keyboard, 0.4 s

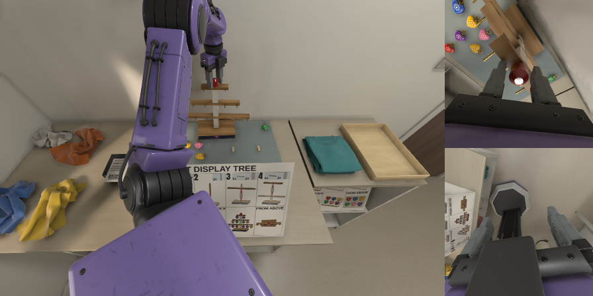R 378 318 -44, 0 100 0, 54 0 -84, 94. L -32 405 677, 0 100 0, 72 0 69, 42. Base. Head 57 52. Camera 709, 0 78 62, 100 0 0

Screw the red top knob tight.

L> s1 q10
